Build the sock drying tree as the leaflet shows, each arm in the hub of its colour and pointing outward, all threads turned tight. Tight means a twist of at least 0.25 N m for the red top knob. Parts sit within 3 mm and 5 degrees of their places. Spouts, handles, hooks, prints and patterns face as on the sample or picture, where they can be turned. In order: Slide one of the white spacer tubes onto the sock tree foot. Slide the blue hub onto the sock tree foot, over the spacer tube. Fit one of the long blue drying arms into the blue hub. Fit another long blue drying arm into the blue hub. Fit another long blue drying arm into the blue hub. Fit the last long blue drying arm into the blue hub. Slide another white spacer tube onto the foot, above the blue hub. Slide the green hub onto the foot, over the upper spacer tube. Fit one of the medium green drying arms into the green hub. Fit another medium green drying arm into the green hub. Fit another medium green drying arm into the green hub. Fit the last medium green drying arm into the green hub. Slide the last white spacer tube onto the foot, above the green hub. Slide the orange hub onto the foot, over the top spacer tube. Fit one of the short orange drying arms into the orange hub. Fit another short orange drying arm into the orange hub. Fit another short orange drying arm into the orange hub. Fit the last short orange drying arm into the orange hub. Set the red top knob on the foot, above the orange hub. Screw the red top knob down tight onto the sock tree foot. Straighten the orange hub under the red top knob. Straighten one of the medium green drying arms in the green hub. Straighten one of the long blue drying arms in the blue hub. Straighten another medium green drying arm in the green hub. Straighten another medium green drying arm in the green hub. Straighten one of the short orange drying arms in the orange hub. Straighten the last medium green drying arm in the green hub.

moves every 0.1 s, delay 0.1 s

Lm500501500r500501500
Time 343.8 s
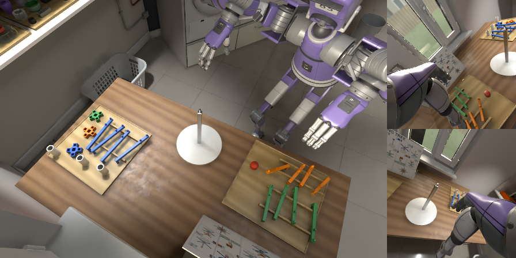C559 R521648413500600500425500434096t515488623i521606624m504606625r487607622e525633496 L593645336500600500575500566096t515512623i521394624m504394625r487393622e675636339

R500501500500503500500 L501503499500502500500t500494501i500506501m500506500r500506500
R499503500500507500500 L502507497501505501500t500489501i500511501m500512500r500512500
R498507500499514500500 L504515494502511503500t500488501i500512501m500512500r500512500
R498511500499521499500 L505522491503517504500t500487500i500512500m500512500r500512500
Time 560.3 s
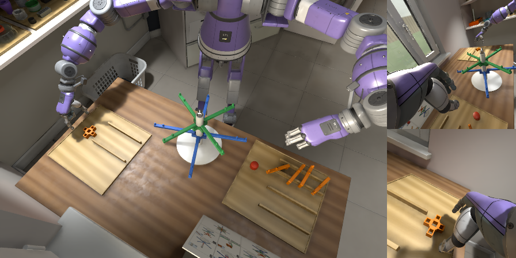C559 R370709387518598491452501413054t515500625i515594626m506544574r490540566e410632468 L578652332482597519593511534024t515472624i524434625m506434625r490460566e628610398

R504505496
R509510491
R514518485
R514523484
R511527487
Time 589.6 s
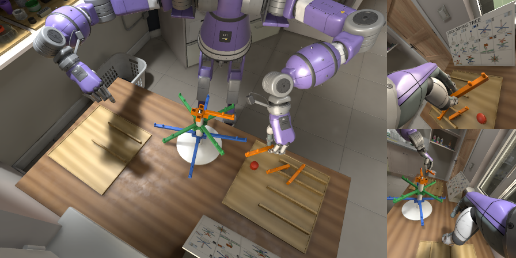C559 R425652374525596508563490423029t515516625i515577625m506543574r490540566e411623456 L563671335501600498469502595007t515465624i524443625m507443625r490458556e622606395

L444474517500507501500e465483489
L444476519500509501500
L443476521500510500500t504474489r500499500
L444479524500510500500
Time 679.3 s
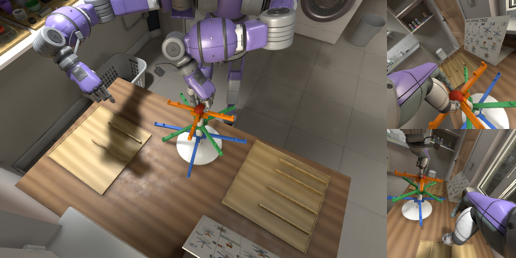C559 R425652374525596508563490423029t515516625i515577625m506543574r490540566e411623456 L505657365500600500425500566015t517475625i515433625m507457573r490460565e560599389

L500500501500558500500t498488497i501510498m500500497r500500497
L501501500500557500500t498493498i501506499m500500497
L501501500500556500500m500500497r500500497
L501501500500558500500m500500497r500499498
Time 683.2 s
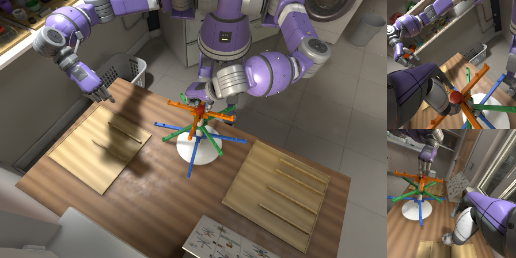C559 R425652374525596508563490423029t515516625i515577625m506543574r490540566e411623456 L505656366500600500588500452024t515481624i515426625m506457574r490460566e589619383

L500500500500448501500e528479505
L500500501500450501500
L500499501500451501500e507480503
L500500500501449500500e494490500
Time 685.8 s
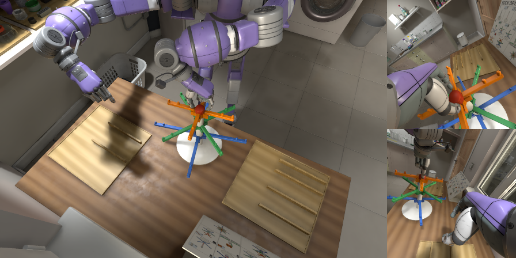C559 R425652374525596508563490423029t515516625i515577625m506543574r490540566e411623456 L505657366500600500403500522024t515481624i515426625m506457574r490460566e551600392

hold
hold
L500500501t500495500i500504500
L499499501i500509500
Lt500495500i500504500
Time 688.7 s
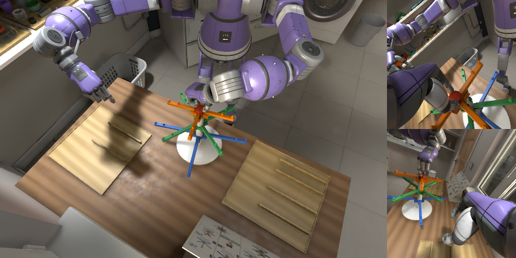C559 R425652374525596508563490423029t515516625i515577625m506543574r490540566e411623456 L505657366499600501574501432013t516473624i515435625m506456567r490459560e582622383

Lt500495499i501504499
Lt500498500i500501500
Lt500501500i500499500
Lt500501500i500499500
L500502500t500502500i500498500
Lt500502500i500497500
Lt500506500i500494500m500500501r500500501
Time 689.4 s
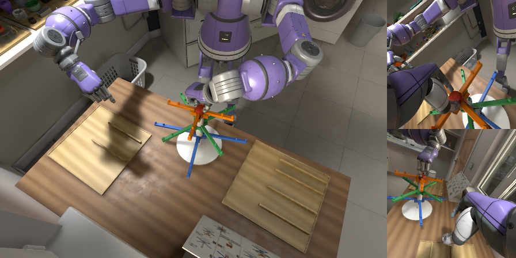C559 R425652374525596508563490423029t515516625i515577625m506543574r490540566e411623456 L505657366499600501573501432015t515475624i515433625m506456567r490459560e582621383

Lt500506500i500494500m500501503r500501503
Lm500501505r500501505
Lt500501500m500500505
L500499500500499500500m500500504r500500503
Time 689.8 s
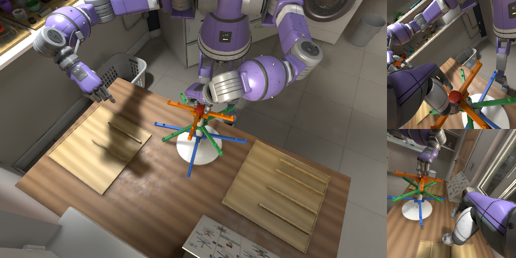C559 R425652374525596508563490423029t515516625i515577625m506543574r490540566e411623456 L505658366500600501573501432024t515481624i515427625m506457570r490460562e582622383

L500498500499493500500r500500502
L500496500499485500500
L501497500500469500500m500500501e530495500
L501499499500455500500
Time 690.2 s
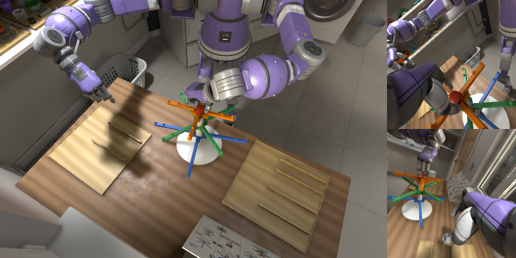C559 R425652374525596508563490423029t515516625i515577625m506543574r490540566e411623456 L505657366500600500582500443024t515481624i515426625m506457574r490460566e588621383

L501500499500448500500
L500499501500448501500
L500499501500449501500
L500500501500450501500
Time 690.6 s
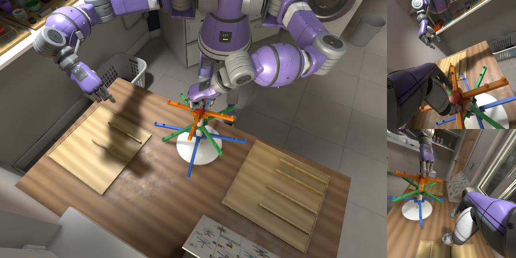C559 R425652374525596508563490423029t515516625i515577625m506543574r490540566e411623456 L505657366501600500600499502024t515480624i515426625m506457574r490460566e599617385

L500500500501451501500
L500500500501449501500
L499500500500448500500
L499500499500447500500
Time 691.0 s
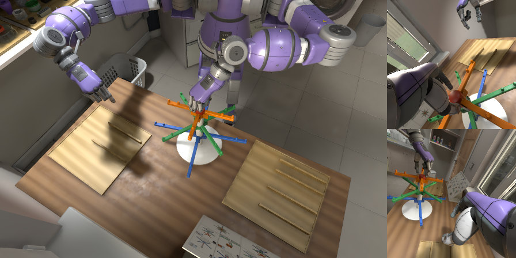C559 R425652374525596508563490423029t515516625i515577625m506543574r490540566e411623456 L505657366500600500569500573024t515480624i515426625m506457574r490460566e597608385

L499500499500446500500
L500500499500445500500e453491500
L500500500500446499500e449489504
L500500501500445499500e448478510
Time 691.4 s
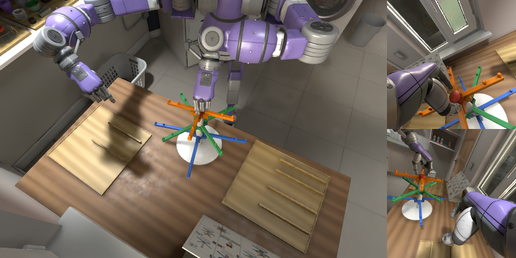C559 R425652374525596508563490423029t515516625i515577625m506543574r490540566e411623456 L505657366499600500510500600024t515480624i515426625m506457574r490460566e584606384

L500500501500445499500e448470516
L501500500500446499500
L500499499500445499500
L500500500501446500500e462510511
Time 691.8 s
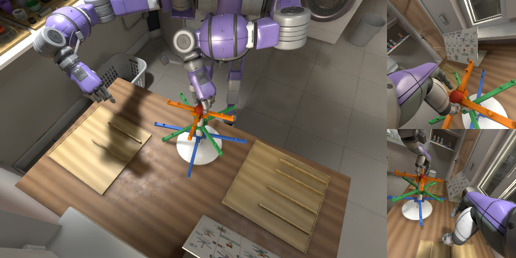C559 R425652374525596508563490423029t515516625i515577625m506543574r490540566e411623456 L505657366500600499438500578024t515480624i515426625m506457574r490460566e564598388

L500502500500455500500e468500513
L500503500499469500500
L500503500500484500500e489500505
hold
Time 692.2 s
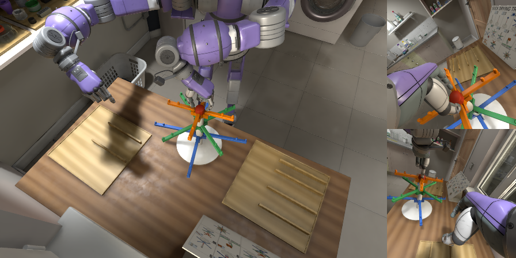C559 R425652374525596508563490423029t515516625i515577625m506543574r490540566e411623456 L505657365500600499404500527024t515480624i515426625m506457574r490460566e551600392

hold
hold
Lt500499500
Lt500495500i500504500
hold
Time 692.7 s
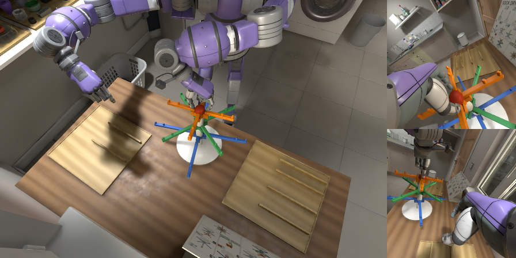C559 R425652374525596508563490423029t515516625i515577625m506543574r490540566e411623456 L505657366500600500402500522024t515480624i515426625m506457574r490460566e550600393

Lt500495500
Lt500496500i500504500
Lt500501500
Li500504500
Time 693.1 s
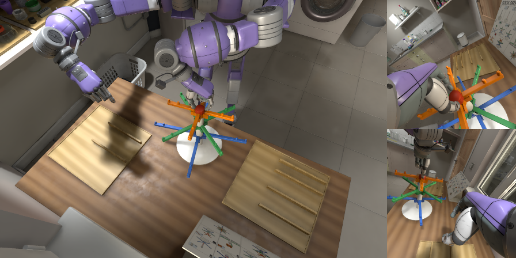C559 R425652374525596508563490423029t515516625i515577625m506543574r490540566e411623456 L505657365500600500402500522017t516476625i515430625m506457574r490460566e550600392

Lt500498500i500501500
Lt500492499i500504499m500500499r500500499
Lt501488498i501508498m500500497r500500497
Lt500488497i501510497
L501500500500514500500t500488497i501511497m500500497r500500497e509501495
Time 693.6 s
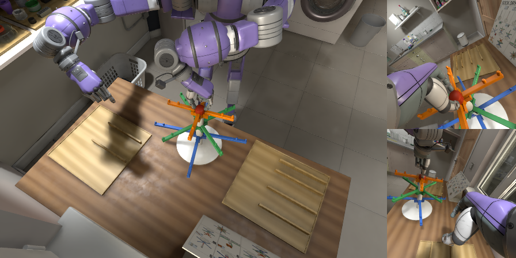C559 R425652374525596508563490423029t515516625i515577625m506543574r490540566e411623456 L505657366500600500402500522014t515474625i516433625m506457572r490460564e550600392

L501501500500536500500t500493499i500506499m500500497r500500497
L501501500500552500500m500500497e534499486
L500500500500557500500m500500497r500499498e540492488
L500501500500557500500
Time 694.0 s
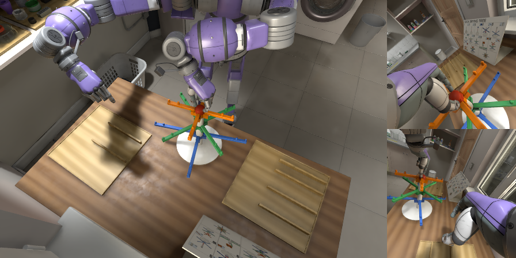C559 R425652374525596508563490423029t515516625i515577625m506543574r490540566e411623456 L505657365500600500427500568014t516474625i515434625m507457569r490460561e558599390

L500501501500558500500
L500501501500558500500
L500501500500559500500
L500501500501558500500e555510496
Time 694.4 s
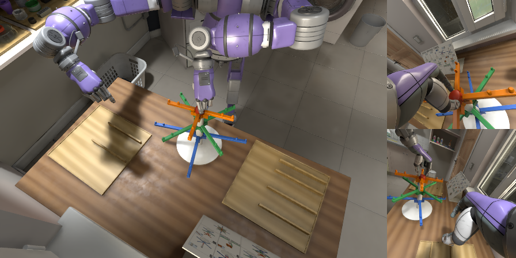C559 R425652374525596508563490423029t515516625i515577625m506543574r490540566e411623456 L505657366500600500508500600013t516473625i515433625m507457567r490459560e582598386

L500501500501559501500
L500501500501556501500t498494498i502507498e543514501
L500501500500551501500
L500501500500549501500
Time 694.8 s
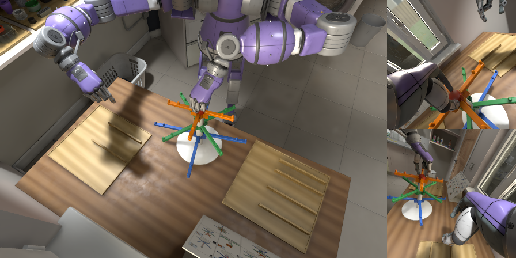C559 R425652374525596508563490423029t515516625i515577625m506543574r490540566e411623456 L505657366500600500570500571013t516472624i515433625m507457567r490459560e596602386

L500501500501548500500
L500501499501547500500
L499501499500549500500t500495499e488537494
L500501500500552500500
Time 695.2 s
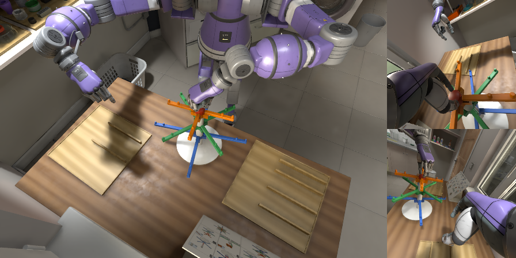C559 R425652374525596508563490423029t515516625i515577625m506543574r490540566e411623456 L505657366500600500599500512013t515472624i516433625m507457567r490459560e601609386

L500502500500555500500
L500501500500557500500
L500501501500545500500
L500501501500522500500
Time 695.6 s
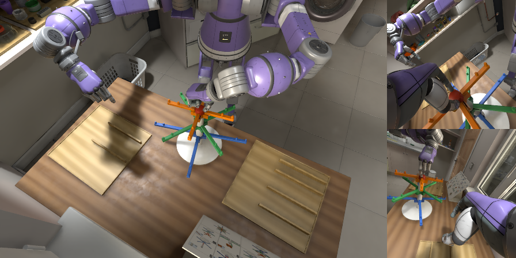C559 R425652374525597508563490423029t515516625i515577625m506543574r490540566e411623456 L505657366499600500580501440012t516473624i516434625m507457567r490459560e588620383

L500501500500506499500
Lt498493499i500504500m500499500
hold
hold
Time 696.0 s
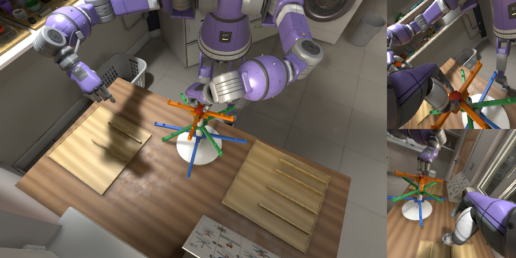C559 R425652374525596508563490423029t515516625i515577625m506543574r490540566e411623456 L505657366499600501573501432012t517472624i515435625m507456567r490459560e582621383

L500502500t499495498i501502499m500500501
Lt498501499i500497500m500501503r500501503
Lt498506500i499492501m500501504r500501505
Lt498507501i499491501m500501504r500501505
Lt498507500i499492500m500501503
Li500497500m500500502r500500502
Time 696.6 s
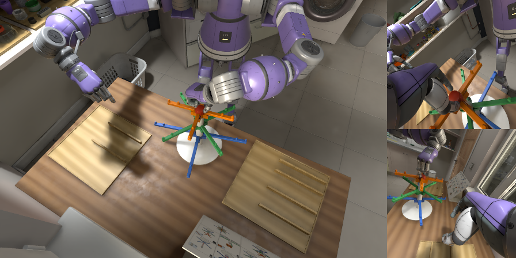C559 R425652374525596508563490423029t515516625i515577625m506543574r490540566e411623456 L505658366500600501573501432019t516477624i515429626m507457571r490460564e582621383

Lt500502500m500499502r500500501
hold
L500499500499496500500t500499500
L500497500499489500500t500499500
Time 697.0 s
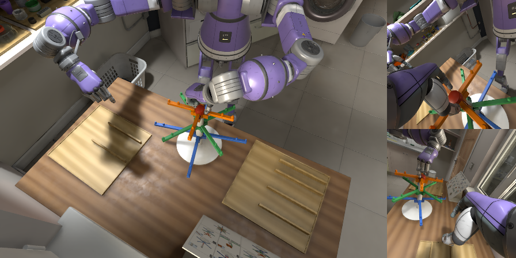C559 R425652374525596508563490423029t515516625i515577625m506543574r490540566e411623456 L505658366500600501573501432025t515481624i515426626m507457574r490460566e582621383

L500496499500475500500e525495500
L501498499500459500500e538492502
L501500500500449500500
L501499501500449501500
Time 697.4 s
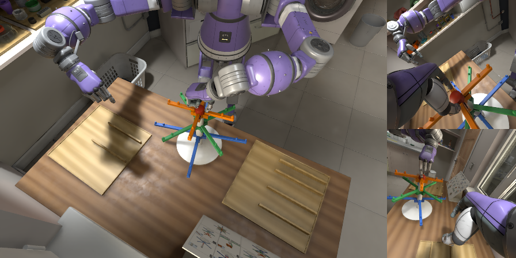C559 R425652374525596508563490423029t515516625i515577625m506543574r490540566e411623456 L505657365501600500592499460024t515480624i515426626m507456574r490460566e591619384

L500500501500450501500e525477505
L500500500500452501500
L500500500501452501500e503487502
L500499500501450501500
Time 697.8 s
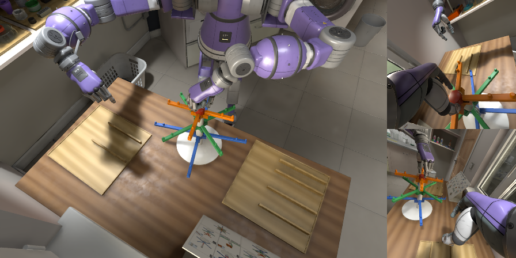C559 R425652374525596508563490423029t515516625i515577625m506543574r490540566e411623456 L506657365501600500596499529024t515480624i515426626m507456574r490460566e602611386

L499500500500448500500
L499500500500444500500
L499500500500443500500
L500500500500443500500e452486500
